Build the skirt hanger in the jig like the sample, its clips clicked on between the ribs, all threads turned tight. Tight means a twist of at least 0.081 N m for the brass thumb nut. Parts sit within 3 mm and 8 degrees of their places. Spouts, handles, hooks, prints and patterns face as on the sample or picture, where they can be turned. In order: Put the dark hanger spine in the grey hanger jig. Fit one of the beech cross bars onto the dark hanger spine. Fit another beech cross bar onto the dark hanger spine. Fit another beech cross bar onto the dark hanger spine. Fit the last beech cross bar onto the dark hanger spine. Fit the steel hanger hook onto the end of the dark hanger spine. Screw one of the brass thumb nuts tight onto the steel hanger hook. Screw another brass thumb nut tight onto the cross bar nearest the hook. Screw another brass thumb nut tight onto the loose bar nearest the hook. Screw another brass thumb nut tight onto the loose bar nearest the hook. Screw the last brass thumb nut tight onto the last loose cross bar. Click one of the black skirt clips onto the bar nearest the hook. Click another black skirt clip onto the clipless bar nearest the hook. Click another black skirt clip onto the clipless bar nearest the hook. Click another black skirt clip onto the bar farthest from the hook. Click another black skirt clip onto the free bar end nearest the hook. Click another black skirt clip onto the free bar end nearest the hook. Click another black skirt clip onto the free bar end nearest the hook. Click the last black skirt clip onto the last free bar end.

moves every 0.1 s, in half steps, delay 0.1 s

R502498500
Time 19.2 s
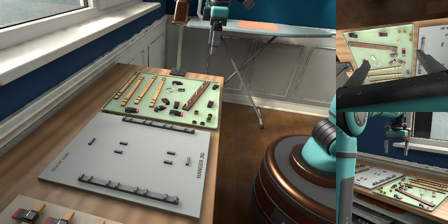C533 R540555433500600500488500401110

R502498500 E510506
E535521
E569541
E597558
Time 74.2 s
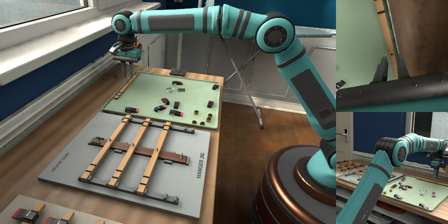C533 R461606482500600500403500524020

R502528500
R504530499
R503522497
R501514498
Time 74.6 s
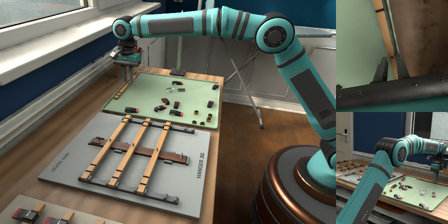C533 R461612482500600500403500524020

R501506498
R504502499
R508498498
R512498497
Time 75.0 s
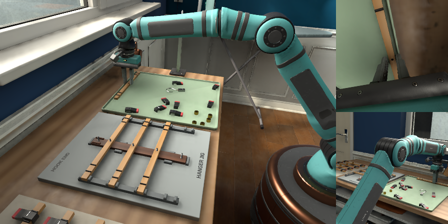C533 R461613482500600500403500524020

R512498497
R511498495
R507500496
R505500497
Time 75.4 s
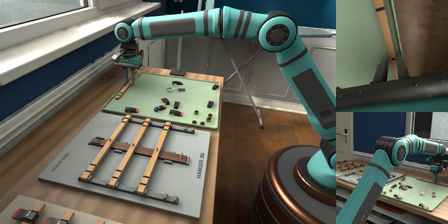C533 R463613482500600500403500524020

R502504500
R502506500
R502506500
hold
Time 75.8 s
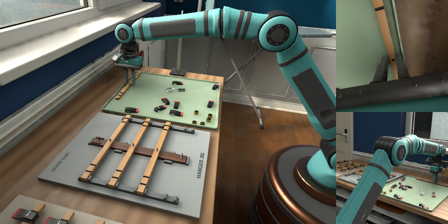C533 R463615482500600500403500524020

hold
hold
R501496498500500500480
hold
hold
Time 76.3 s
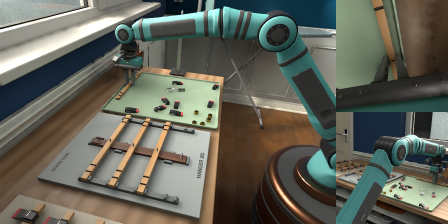C533 R463615482500600500403500524014

hold
R502494500
R502484500
R503468497
R506440484
